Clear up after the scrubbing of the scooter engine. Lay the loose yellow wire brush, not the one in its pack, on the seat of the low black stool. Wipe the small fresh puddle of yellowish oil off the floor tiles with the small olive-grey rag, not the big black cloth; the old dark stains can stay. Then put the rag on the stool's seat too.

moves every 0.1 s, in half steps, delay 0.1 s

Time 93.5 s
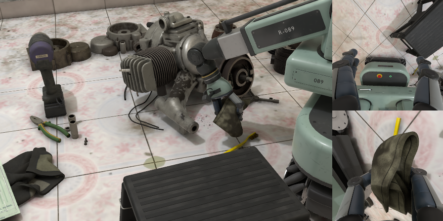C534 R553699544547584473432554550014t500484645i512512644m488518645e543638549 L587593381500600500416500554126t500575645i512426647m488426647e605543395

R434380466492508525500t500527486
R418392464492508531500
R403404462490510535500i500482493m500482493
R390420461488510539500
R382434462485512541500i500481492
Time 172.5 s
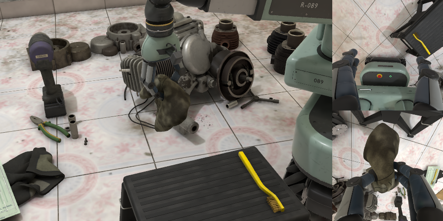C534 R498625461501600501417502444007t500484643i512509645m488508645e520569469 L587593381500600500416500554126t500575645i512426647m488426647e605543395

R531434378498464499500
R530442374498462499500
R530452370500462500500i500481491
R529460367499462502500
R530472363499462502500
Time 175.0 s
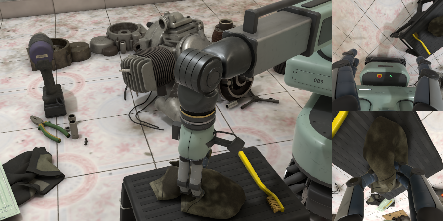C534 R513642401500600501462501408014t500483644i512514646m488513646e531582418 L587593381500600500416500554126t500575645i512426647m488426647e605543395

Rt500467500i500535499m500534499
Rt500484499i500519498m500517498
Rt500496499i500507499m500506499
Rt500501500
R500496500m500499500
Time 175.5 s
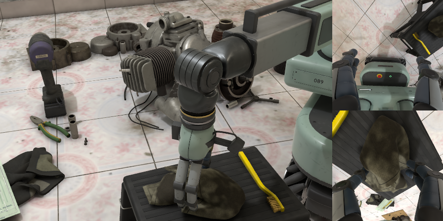C534 R513642401500600501462501408082t500450645i512549646m488549646e531582418 L587593381500600500416500554126t500575645i512426647m488426647e605543395

hold
R500494500i500499500
hold
R500492500
R500486500
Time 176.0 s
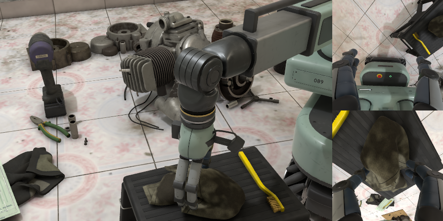C534 R513641401500600501462501408081t500450645i512548646m488548646e530582418 L587593381500600500416500554126t500575645i512426647m488426647e605543395

R500474500
R500462500
R500450500
R502438501
R502426501
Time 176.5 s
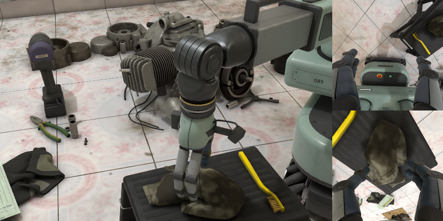C534 R513635401500600501462501408081t500450645i512548646m488548646e530578418 L587593381500600500416500554126t500575645i512426647m488426647e605543395

R500416500
R500410500
R500412500
R500418500
R500426500
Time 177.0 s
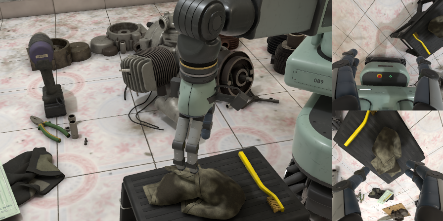C534 R513618401500600501462501408081t500450645i512548646m488548646e530564418 L587593381500600500416500554126t500575645i512426647m488426647e605543395

R500442500
hold
R500484500
hold
hold
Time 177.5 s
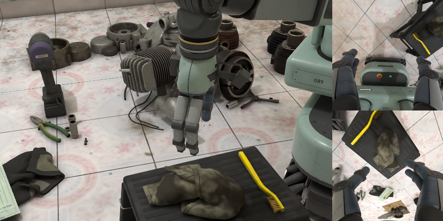C534 R513609401500600501462501408081t500450645i512548646m488548646e530555418 L587593381500600500416500554126t500575645i512426647m488426647e605543395

hold
hold
hold
hold
hold
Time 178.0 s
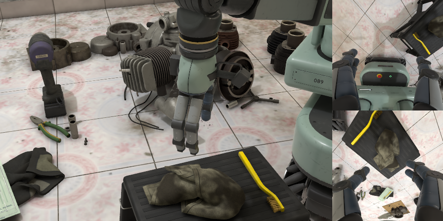C534 R513609401500600501462501408081t500450645i512548646m488548646e530555418 L587593381500600500416500554126t500575645i512426647m488426647e605543395

hold
hold
hold
hold
hold
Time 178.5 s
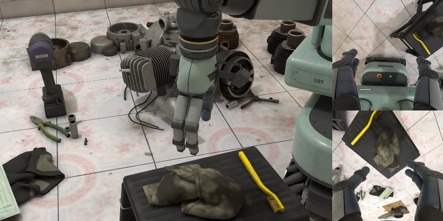C534 R513609401500600501462501408081t500450645i512548646m488548646e530555418 L587593381500600500416500554126t500575645i512426647m488426647e605543395

hold
hold
hold
hold
hold
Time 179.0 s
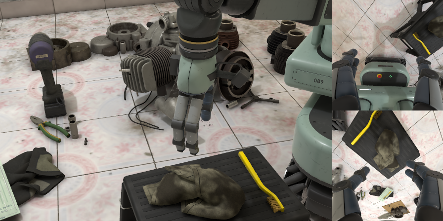C534 R513609401500600501462501408081t500450645i512548646m488548646e530555418 L587593381500600500416500554126t500575645i512426647m488426647e605543395

done
